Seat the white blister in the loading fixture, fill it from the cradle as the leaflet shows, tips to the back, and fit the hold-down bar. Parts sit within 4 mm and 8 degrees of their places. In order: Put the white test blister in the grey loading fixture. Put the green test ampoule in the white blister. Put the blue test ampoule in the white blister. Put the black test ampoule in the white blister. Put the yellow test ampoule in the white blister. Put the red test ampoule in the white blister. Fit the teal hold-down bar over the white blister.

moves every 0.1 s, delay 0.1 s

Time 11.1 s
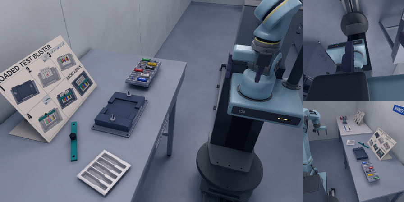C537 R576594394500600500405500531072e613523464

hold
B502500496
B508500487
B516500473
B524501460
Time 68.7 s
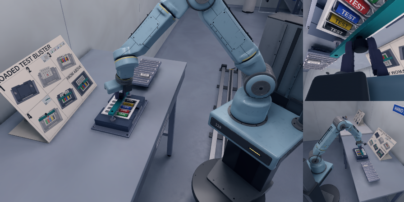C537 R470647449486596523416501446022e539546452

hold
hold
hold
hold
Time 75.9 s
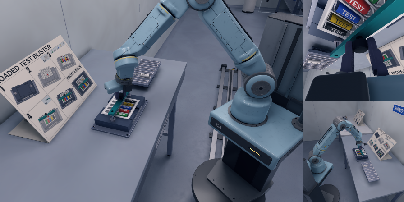C537 R470647449486596523416501446022e538546452

hold
hold
hold
R499504500501500500500
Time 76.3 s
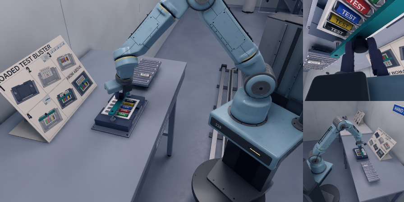C537 R470647449486596523416501446022e538546452

R498508501
R499508500
R500506500
R500505500
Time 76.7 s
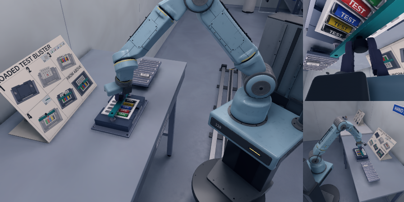C537 R469650449486596524416502446022e537548452

R500507500
R500508500
R500509500
R500507500
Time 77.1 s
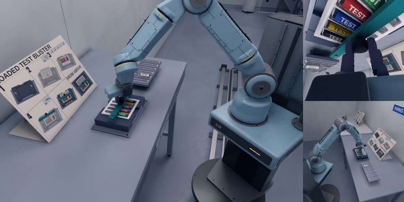C537 R469653449486596524416501446022e535549452

R500504500
R500502500
hold
hold
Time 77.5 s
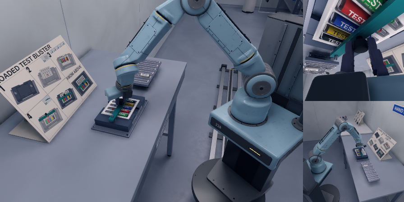C537 R469655449486596524416501446022e534550452

R501502501500500500510
hold
R501501501
R501498500
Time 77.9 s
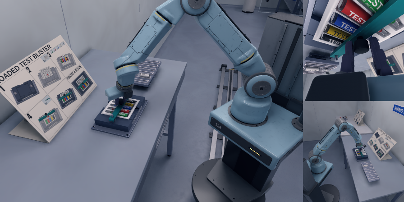C537 R470655449486596524416501446031e534550452

R501492500
R500483501
R498469503
R495458506500500500539
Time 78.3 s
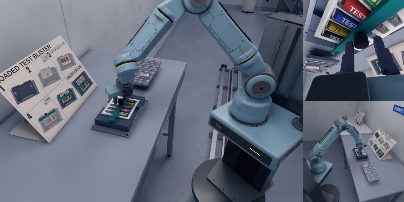C537 R470652449486596524416501446033e536548452

R492457512
R489462515
R490474513
R493483509
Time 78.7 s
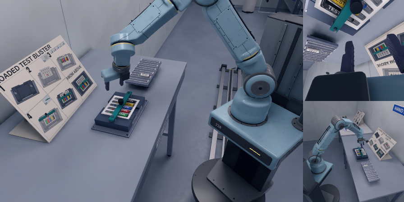C537 R467634454486596524416501446060e543543454

R497493504
hold
hold
hold
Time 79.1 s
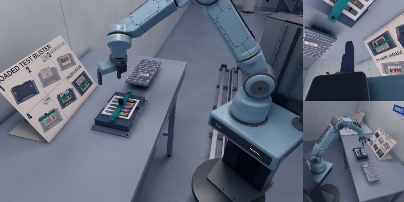C537 R465630456486596524416501446072e544543455

hold
hold
hold
hold
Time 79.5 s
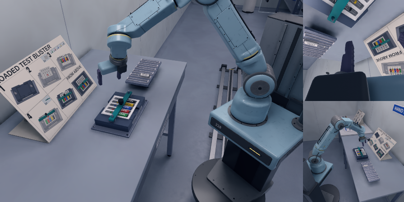C537 R465630456486596524416501446072e543543455

hold
hold
hold
hold
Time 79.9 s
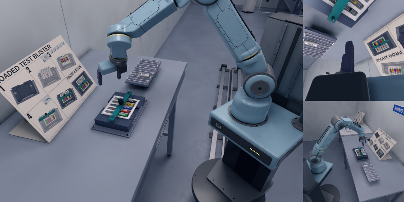C537 R465630456486596524416501446072e543543455

hold
hold
hold
hold
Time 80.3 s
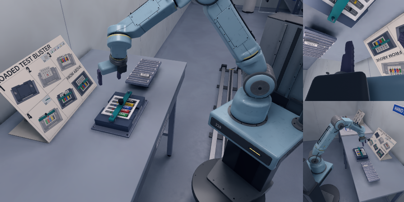C537 R465630456486596524416501446072e543543455

hold
hold
hold
hold
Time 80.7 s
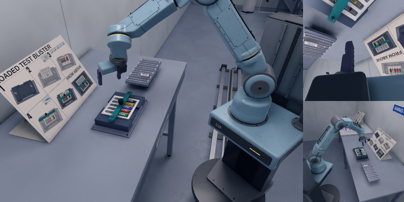C537 R465630456486596524416501446072e543543455

hold
hold
hold
hold
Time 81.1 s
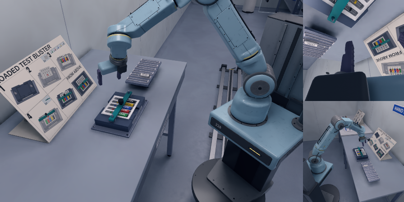C537 R465630456486596524416501446072e543543455

hold
hold
hold
hold
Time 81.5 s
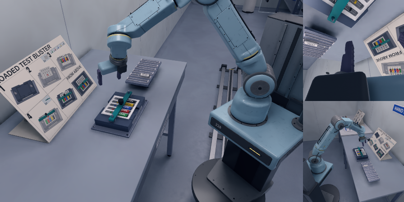C537 R465630456486596524416501446072e543543455

hold
hold
hold
hold
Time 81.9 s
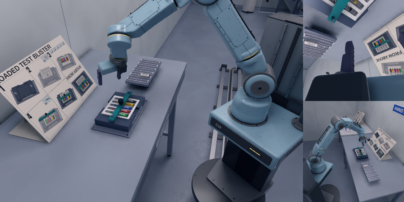C537 R465630456486596524416501446072e543543455

done
